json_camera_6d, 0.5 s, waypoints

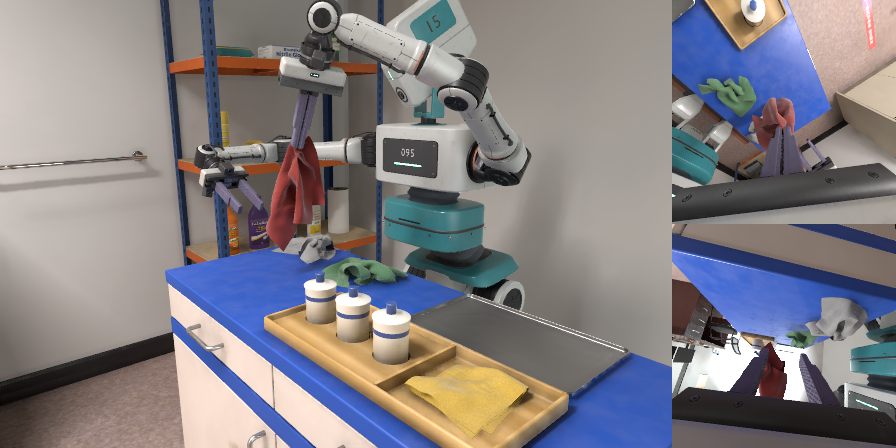R -234 -48 1317, 60 58 -55, 74 -15 65, 56. L -82 -179 1058, -24 84 49, -95 -10 -29, 2. Base. Camera 404, -1 -97 -24
{"right": {"position": [-0.234, -0.048, 1.317], "rotation": [-0.291, 0.801, 0.522, 0.743, -0.154, 0.651], "gripper": 0.056}, "left": {"position": [-0.082, -0.179, 1.058], "rotation": [0.189, 0.531, -0.826, -0.953, -0.104, -0.285], "gripper": 0.002}, "base": [0.000, 0.000, 0.000]}

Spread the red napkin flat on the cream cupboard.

{"right": {"position": [-0.224, -0.046, 1.306], "rotation": [-0.242, 0.833, 0.497, 0.743, -0.170, 0.647], "gripper": 0.060}, "left": {"position": [-0.075, -0.192, 1.066], "rotation": [0.472, 0.582, -0.662, -0.843, 0.079, -0.532], "gripper": 0.005}, "base": [0.000, 0.000, 0.000]}
